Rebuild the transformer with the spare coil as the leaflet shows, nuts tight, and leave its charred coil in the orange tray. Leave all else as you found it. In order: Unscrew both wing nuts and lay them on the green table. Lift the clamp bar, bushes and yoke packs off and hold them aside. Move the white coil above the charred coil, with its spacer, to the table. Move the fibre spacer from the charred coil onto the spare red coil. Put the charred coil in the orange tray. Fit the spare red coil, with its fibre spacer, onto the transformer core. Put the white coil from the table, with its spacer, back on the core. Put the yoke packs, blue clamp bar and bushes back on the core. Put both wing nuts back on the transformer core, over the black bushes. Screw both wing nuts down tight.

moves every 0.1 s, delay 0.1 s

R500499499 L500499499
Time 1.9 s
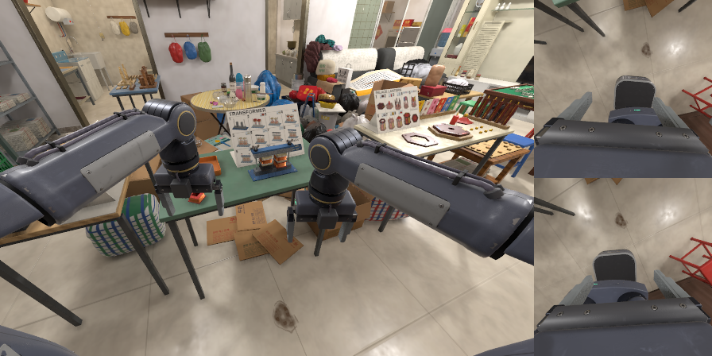C537 R530600324500600500600500501110e575539261 L458592337500600500600500500110e427540266

B502499501
B507496503
B514492506
B521487508
B528483511
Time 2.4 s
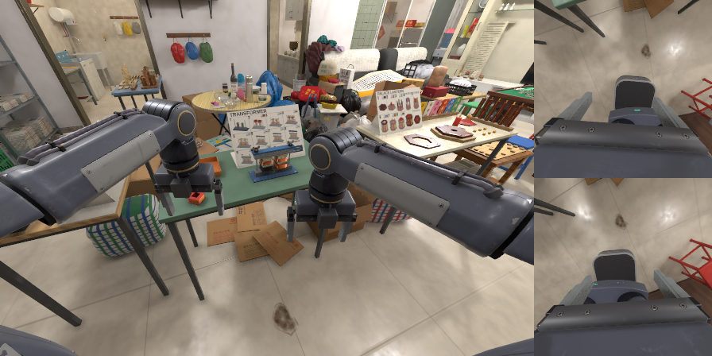C537 R530600325500600500600500501110e575539260 L458592338500600500600500500110e427540266

B534480514
B540477517
B546473519
B551470521
B555468523
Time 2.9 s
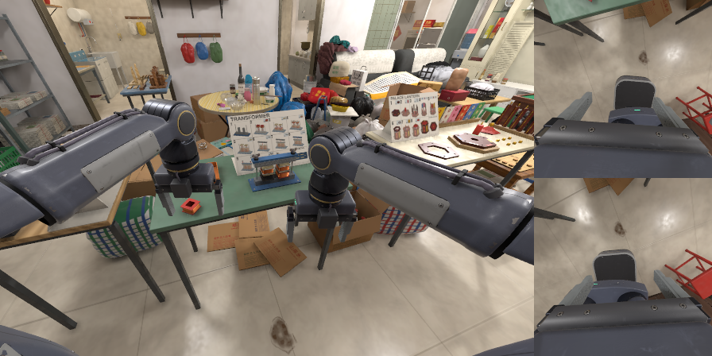C537 R530600325500600500600500500110e574539258 L458592338500600500600500500110e426540264

B558467524
B561465526
B563464526
B564463527
B566462528
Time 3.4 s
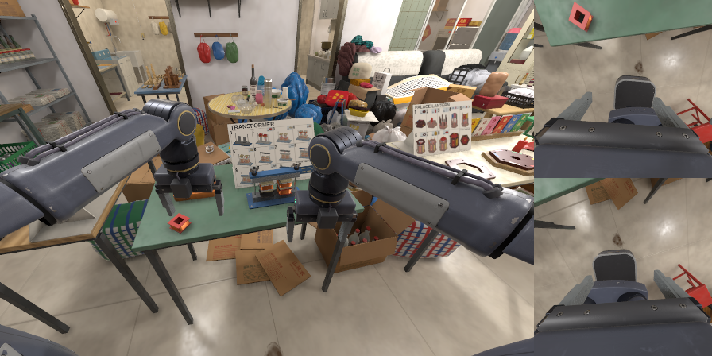C537 R530600325500600500600500500110e573539257 L458592338500600500600500500110e426540264

B564463527
B563463526
B561465525
B559466524
B554469522
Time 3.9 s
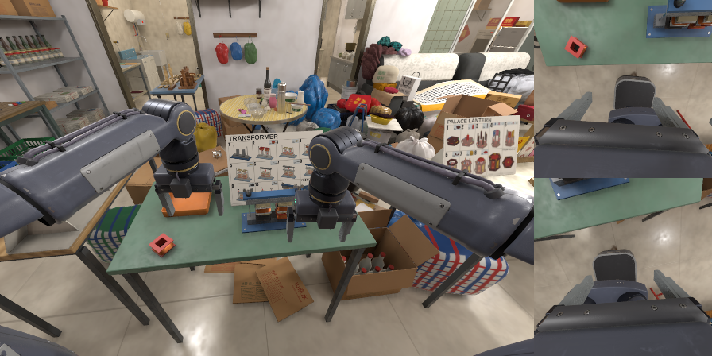C537 R529600324500600500600500501110e573539257 L458592337500600500600500500110e425540263

B549471521
B545474519
B540477517
B534480514
B527483511
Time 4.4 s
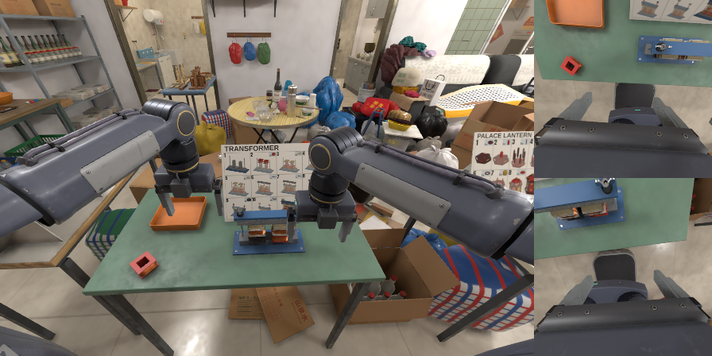C537 R529600324500600500600500501110e574539258 L458592337500600500600500500110e426540264

B520488508
B514492506
hold
hold
hold
